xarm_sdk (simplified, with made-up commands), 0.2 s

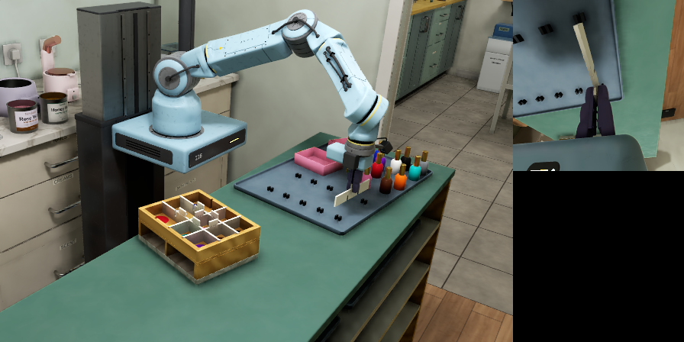R 685 -95 962, 0 0 -100, 99 -15 0, 3. Base. Camera 1105 -1252 1524, -47 78 -41, 84 54 7
arm.set_servo_cartesian([684.7, -95.4, 961.7, 179.8, 0.0, 81.5])
arm.set_gripper_position(36)
base.move(0.0, 0.0, 0.0)

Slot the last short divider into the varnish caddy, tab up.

arm.set_servo_cartesian([656.6, -136.7, 974.6, 179.9, 0.0, 80.5])
arm.set_gripper_position(0)
